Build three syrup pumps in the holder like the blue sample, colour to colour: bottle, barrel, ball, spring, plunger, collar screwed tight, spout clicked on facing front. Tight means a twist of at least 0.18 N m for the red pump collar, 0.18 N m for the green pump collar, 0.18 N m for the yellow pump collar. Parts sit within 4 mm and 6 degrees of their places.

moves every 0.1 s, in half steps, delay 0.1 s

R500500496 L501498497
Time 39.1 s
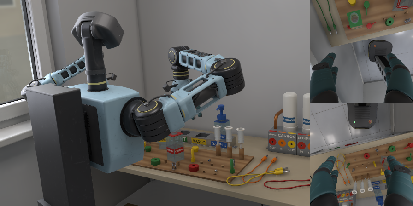C514 R518598610500600500434500575112t519434631i519566631m481566631r481434631e549554541 L432598666500600500566500425112t519566631i519434631m481434631r481566631e365577651

R500496496 L501494497
R501486497e498488501 L501486497e501488502
R499472498e499474503 L498472496e500474500
R499458498e501458502 L498458496e500458500
R498444496e501446502 L498444496e500446500
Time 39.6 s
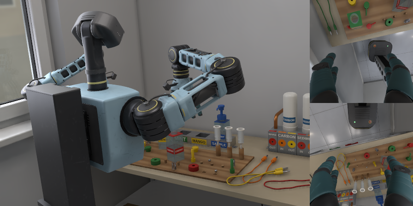C514 R518596610500600500434500575112t519434631i519566631m481566631r481434631e549552541 L432596666500600500566500425112t519566631i519434631m481434631r481566631e365575652

R500432496e498438501 L500432496e504436503
R500430496e498438501 L500430496e505438504
R501432497e498440501 L501432497e505438504
R499440498e499444503 L501438497e501442502
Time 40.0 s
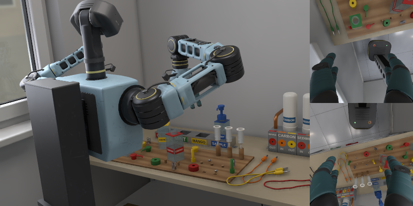C514 R518587610500600500434500575112t519434631i519566631m481566631r481434631e549543541 L432586666500600500566500425112t519566631i519434631m481434631r481566631e366566652

R499444498e501444502 L499442498e500442500
R500442496e500442500 L498440496e500440500
R500440496e500442500 L500440496e501442502
R500440496e500442500 L500440496e501442502
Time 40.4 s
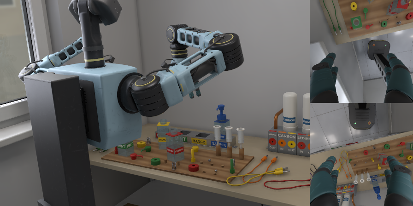C514 R518577610500600500434500575112t519434631i519566631m481566631r481434631e549534541 L432577666500600500566500425112t519566631i519434631m481434631r481566631e366557652

R500440496e498442501 L500440496e501442502
R501446497e501446502 L501446497e500444500
R499444498e501446502 L501444497e500444500
R499442498e501444502 L501442497e500442500
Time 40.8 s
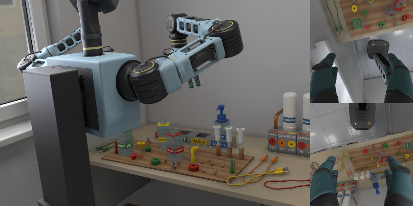C514 R518568610500600500434500575112t519434631i519566631m481566631r481434631e549525541 L432567666500600500566500425112t519566631i519434631m481434631r481566631e366548652

R498440496e500440500 L498440496e500440500
R500446496e500444500 L498446496e499442498
R500458496e502450499 L500456496e496448497
R500474496 L500472496e496464497
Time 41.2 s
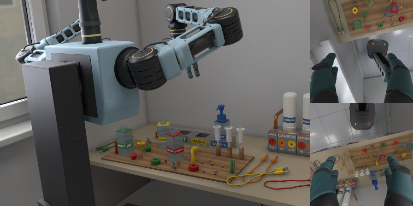C514 R518559610500600500434500575112t519434631i519566631m481566631r481434631e549515541 L432558666500600500566500425112t519566631i519434631m481434631r481566631e366538652

hold
hold
hold
hold
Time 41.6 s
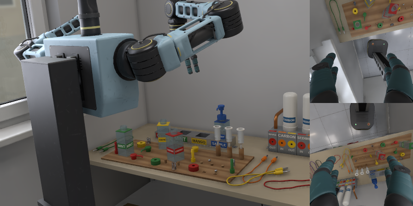C514 R518556610500600500434500575112t519434631i519566631m481566631r481434631e549511541 L432555666500600500566500425112t519566631i519434631m481434631r481566631e365534651

B500501497
B502502488
B504504476
B505506464
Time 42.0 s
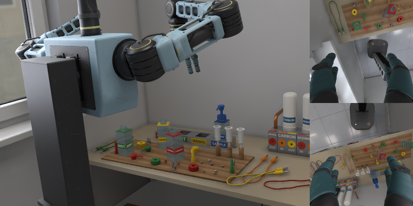C514 R519555609500600500436500577112t519434631i519566631m481566631r481434631e549511540 L435555666500600500564500423112t519566631i519434631m481434631r481566631e366534653

B507509453
B508510443
B510512435
B511512429
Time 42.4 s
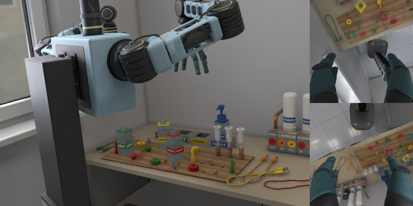C514 R528556601500600500448500585112t519434631i519566631m481566631r481434631e547511530 L453555671500600500552500415112t519566631i519434631m481434631r481566631e381534666

B512513425
B512514422
B512514421
B511513422
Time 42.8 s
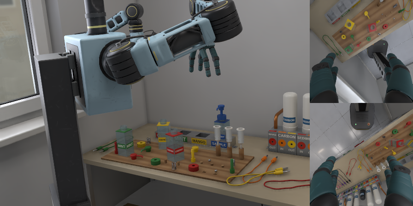C514 R539556587500600500468500595112t519434631i519566631m481566631r481434631e541511513 L481555672500600500532500405112t519566631i519434631m481434631r481566631e409534683

B511513425
B510512430
B510511438
B508510446
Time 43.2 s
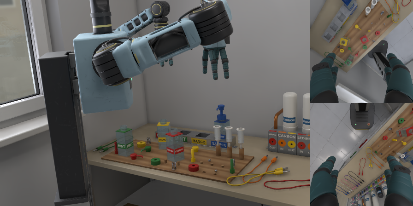C514 R545555572500600500489500599112t519434631i519566631m481566631r481434631e532511498 L507555667500600500511500401112t519566631i519434631m481434631r481566631e441534693

B506508456
B505506467
B503504479
B501502490
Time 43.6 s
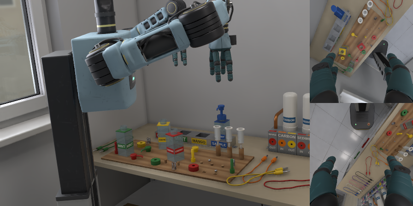C514 R548555563500600500501500600112t519434631i519566631m481566631r481434631e525511491 L521555661500600500499500400112t519566631i519434631m481434631r481566631e461534696

hold
hold
hold
hold
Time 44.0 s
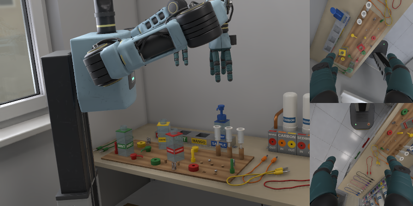C514 R547555562500600500502500600112t519434631i519566631m481566631r481434631e523511490 L522555661500600500498500400112t519566631i519434631m481434631r481566631e463534696

E501500
E516502
E544504
E579508
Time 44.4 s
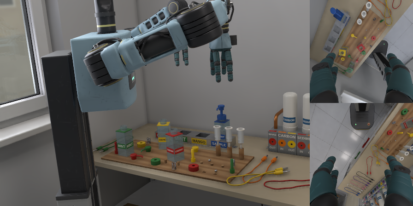C514 R548556562500600500502500600112t519434631i519566631m481566631r481434631e523511490 L522555661500600500498500400112t519566631i519434631m481434631r481566631e463534696

E609511
E626513
E628513
E612511
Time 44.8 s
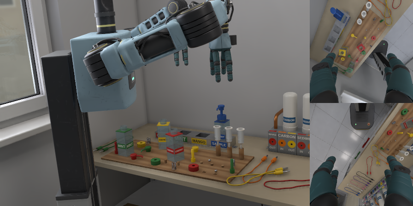C514 R548555562500600500502500600112t519434631i519566631m481566631r481434631e523511490 L522555661500600500498500400112t519566631i519434631m481434631r481566631e463534696

E581508
hold
hold
hold
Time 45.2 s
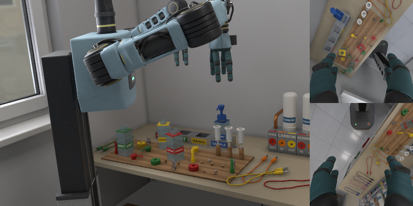C514 R548555562500600500502500600112t519434631i519566631m481566631r481434631e523511490 L522555661500600500498500400112t519566631i519434631m481434631r481566631e463534696

hold
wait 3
L496500500
L494512511502502499500
L489534535506508500500
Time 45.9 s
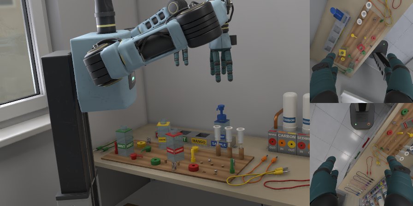C514 R548555562500600500502500600112t519434631i519566631m481566631r481434631e523511490 L522555661500600500498500400112t519566631i519434631m481434631r481566631e463534696

L480566560509516501500e449548493
L465602582510528504500e425574486
L450634583509540507500e412602471
L440662564508554508500e407624452
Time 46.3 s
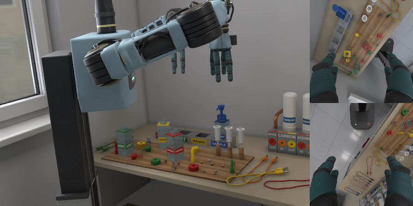C514 R548555562500600500502500600112t519434631i519566631m481566631r481434631e523511490 L519567671499600504488504401112t519566631i519434631m481434631r481566631e456540695

L438678528501566508500e411642431
L446678484496578506500e426648411
L462662444491582504500e448644400
L481634417489580500500e469628398
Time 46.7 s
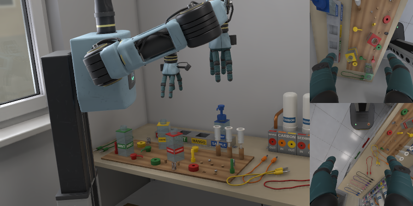C514 R548555562500600500502500600112t519434631i519566631m481566631r481434631e523511490 L510594677497600505454503411112t519566631i519434631m481434631r481566631e441561686

L495600411490568496500e486602408
L503564425491550495500e495572431
L503534451494530496500e499542457
L501514476
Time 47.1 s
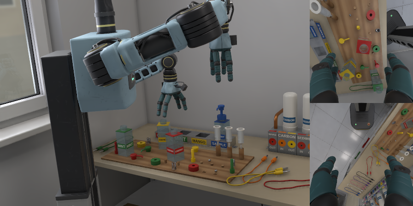C514 R548555562500600500502500600112t519434631i519566631m481566631r481434631e523511490 L509611664499600501425500433112t519566631i519434631m481434631r481566631e437579671

hold
L497500497499502498500
hold
hold
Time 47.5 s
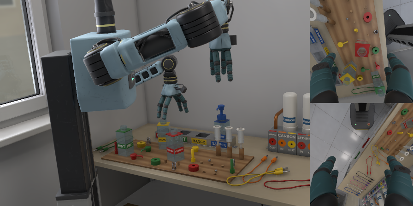C514 R548555562500600500502500600112t519434631i519566631m481566631r481434631e524511490 L509612663500600500423500436112t519566631i519434631m481434631r481566631e437581668

L499506498t500493500i500507500m500507500r500493500
L499512498t500488500i500512500m500512500r500488500e496490510
L497518499t500488500i500512500m500512500r500488500e493484514
L497522497t500489500i500511500m500511500r500489500e490480517
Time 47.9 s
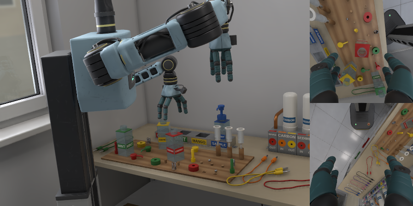C514 R548555562500600500502500600112t519434631i519566631m481566631r481434631e524511490 L509613663500600500423500436100t519557631i519442631m481442631r481558631e436581669

L497526497t500491500i500510500m500510500r500490500e489480515
L497528497t500496501i500506501m500506501r500494501e491480515
L497528497t500497500i500503500m500503500r500497500e493480514
L497526497t500498500i500504500m500504500r500496500e494482511
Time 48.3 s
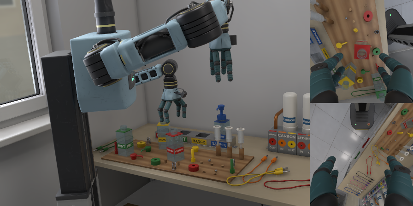C514 R548555562500600500502500600112t519434631i519566631m481566631r481434631e523511490 L509617662500600500423500436081t519548632i519452632m481452632r481548632e435578671

L497524497t500490500i500514500m500514500r500486500e495488509
L497522499t500499500i500502500m500502500r500498500
L497520499t500491499i500513499m500513499r500487499
L497516497t500504499i500495499m500495499r500505499
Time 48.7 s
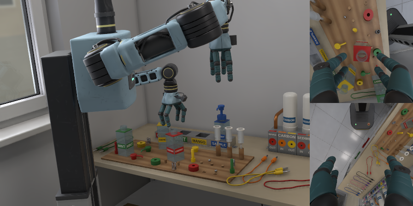C514 R548555562500600500502500600112t519434631i519566631m481566631r481434631e523511490 L509622662500600500423500437068t519543632i519459632m481459632r481541632e434575673

L497514497
L497512497
hold
Lr500502500
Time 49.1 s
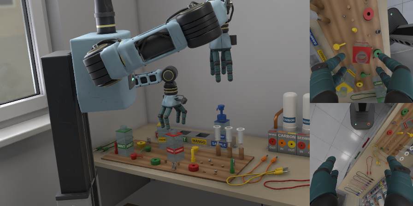C514 R548555562500600500502500600112t519434631i519566631m481566631r481434631e523511490 L509624662500600500423500437074t519546631i519455631m481455631r481544631e433575672

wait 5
L497498497
hold
hold
hold
L498522496500504500500
L498544496500510500500
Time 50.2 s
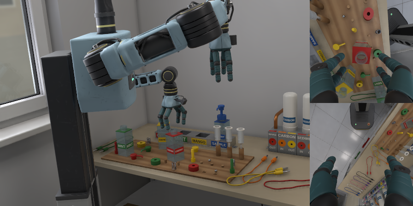C514 R548555562500600500502500600112t519434631i519566631m481566631r481434631e523511490 L509624662500600500423500437075t519546631i519455631m481455631r481546631e433575672

L498560496500510500500
L498560496500510500500
L498550496
L497536497
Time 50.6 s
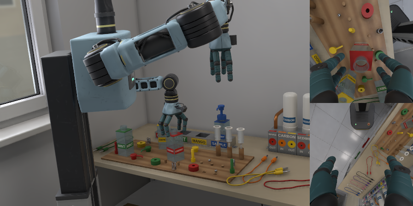C514 R548555562500600500502500600112t519434631i519566631m481566631r481434631e523511490 L509634662500600500419500441075t519546631i519455631m481455631r481546631e433576672

L497520499
L497510499
hold
Lt500493500i500506500m500506500r500494500
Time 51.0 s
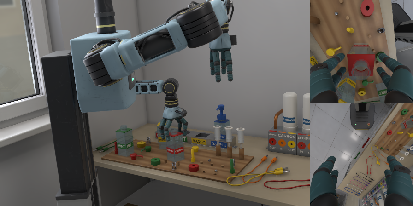C514 R548555562500600500502500600112t519434631i519566631m481566631r481434631e523511490 L509637662500600500419500441075t519546631i519455631m481455631r481546631e433576671

Lt500487500i500512500m500512500r500488500
Lt500487500i500512500m500512500r500488500
Lt500488500i500512500m500512500r500488500
Lt500499500i500502500m500502500r500498500
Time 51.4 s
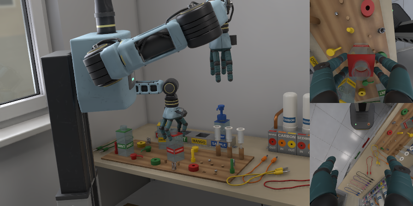C514 R548555562500600500502500600112t519434631i519566631m481566631r481434631e523511490 L509637662500600500419500441054t519534631i519464631m481464631r481536631e433576671

Lt500494499i500510499m500510499r500491499
Lt500488497i500520496m500520496r500482496
Lt500483496i500526494m500526494r500475494
hold
Lr500477494
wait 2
L500468500500502500500
L505438507500508500500
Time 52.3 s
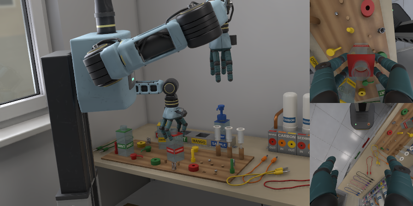C514 R548555562500600500502500600112t519434631i519566631m481566631r481434631e523511490 L509637662500600500419500441050t519532630i519466631m481466631r481533631e433576671

L522426532501520502500
L541432561502532504500
L555446585502542506500
L559456601502546506500
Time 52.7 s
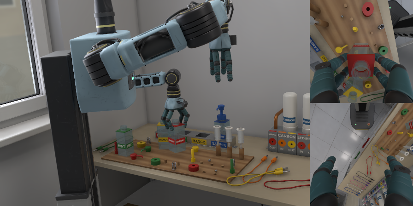C514 R547555562500600500502500600112t519434631i519566631m481566631r481434631e523511490 L513627668499600500413499451050t519532630i519466631m481466631r481533631e436574675

L554464610502548506500
L548468615504548505500
L536472617504548505500
L524474620505548502500
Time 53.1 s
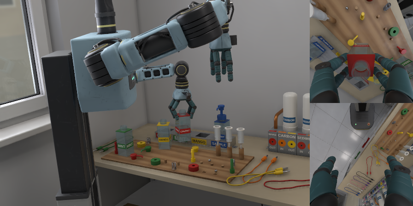C514 R548555562500600500502500600112t519434631i519566631m481566631r481434631e523511490 L522622686495600502403496476050t519532630i519466631m481466631r481533631e446569684

L510478624505548502500e525454529
L498482624505548502500e518460523
L484486624506548504500
L471488623508548503500
